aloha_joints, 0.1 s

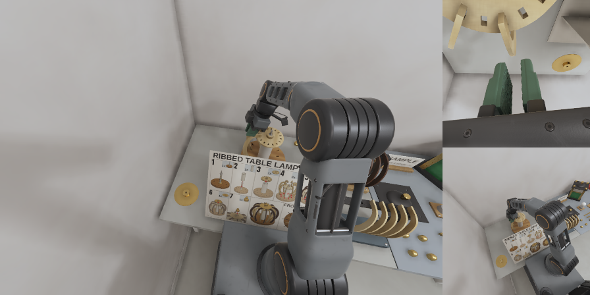R joints -11 26 95 17 60 78, 516 139 222, -6 25 -97, -97 -24 -1, 14. Torso joints 476. Base. Camera 14 179 737, 61 10 -79, 17 -99 0
[-0.193, 0.448, 1.665, 0.304, 1.056, 1.361, 0.15, 0.476, 0.000, 0.000, 0.000]

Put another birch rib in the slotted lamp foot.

[-0.154, 0.370, 1.681, 0.288, 1.141, 1.297, 0.15, 0.476, 0.000, 0.000, 0.000]
